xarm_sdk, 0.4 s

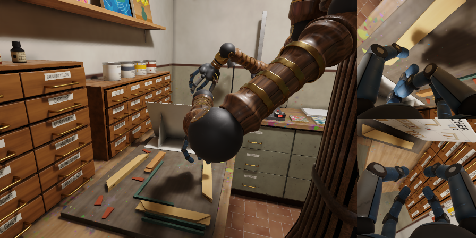R 583 -386 1208, 59 -16 -79, 76 -22 61, 50, tips 0 -35 179, 34 0 179, 0 34 179, -34 0 179. L 472 19 970, 3 -17 -99, -16 97 -17, 0, tips 0 -33 125, 35 0 179, 0 -6 164, -35 0 179. Base. Camera 331 886 1423, 26 -92 -29, -96 -28 2
right.set_servo_cartesian([583.5, -385.7, 1208.4, 142.3, -0.3, 74.4])
right.set_gripper_position(216)
right.move_thumb(0.0, -35.0, 179.2)
right.move_index(34.2, 0.0, 178.7)
right.move_middle(0.0, 34.2, 178.7)
right.move_ring(-34.2, 0.0, 178.7)
left.set_servo_cartesian([472.2, 18.7, 970.2, -170.1, -0.1, -170.9])
left.set_gripper_position(0)
left.move_thumb(0.0, -32.5, 124.7)
left.move_index(34.8, 0.0, 178.5)
left.move_middle(0.0, -5.8, 164.1)
left.move_ring(-34.7, 0.0, 178.6)
base.move(0.0, 0.0, 0.0)

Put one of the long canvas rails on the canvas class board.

right.set_servo_cartesian([583.6, -385.8, 1208.4, 142.3, -0.3, 74.4])
right.set_gripper_position(217)
right.move_thumb(0.0, -35.1, 179.2)
right.move_index(34.4, 0.0, 178.8)
right.move_middle(0.0, 34.4, 178.8)
right.move_ring(-34.4, 0.0, 178.8)
left.set_servo_cartesian([436.6, 18.9, 937.3, -170.0, 0.4, -171.4])
left.move_thumb(0.0, -34.3, 122.0)
left.move_index(35.2, 0.0, 178.7)
left.move_middle(0.0, 5.2, 157.1)
left.move_ring(-34.3, 0.0, 178.7)
base.move(0.2, 0.1, 0.0)
